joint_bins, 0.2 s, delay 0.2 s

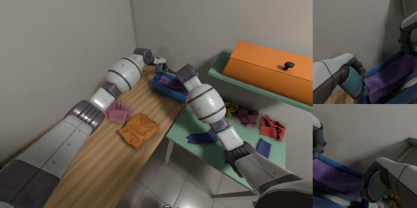R joints 41 23 -21 105 -10 -97 64, 745 -297 120, 15 -6 -99, 66 -74 14, 27, tips 21 36 153, 30 84 155, 6 83 154. L joints 71 6 -49 61 52 -54 -8, 890 -140 127, 7 -15 -99, -70 69 -16, 30, tips 21 -33 153, 30 -83 155, 6 -83 155. Torso joints 526. Base. Head -7 51. Camera 156 -9 694, 62 -8 -78, -12 -99 0

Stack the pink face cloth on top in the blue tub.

128 129 127 133 123 127 128 62 128 128 128 128 128 128 128 128 128 126 131 130 136 128 130 130 65 128 128 128 128 128 128 128 128 128 128 128 128 128 128 128
